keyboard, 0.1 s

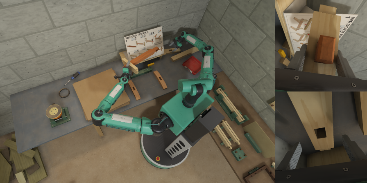R 456 1466 1348, -50 86 -10, 20 0 -98, 84. L -14 1251 933, 21 16 97, -13 -97 19, 56. Base. Camera 1527, 4 88 47, 100 -5 0

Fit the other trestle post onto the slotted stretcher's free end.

R> f3 L> x10
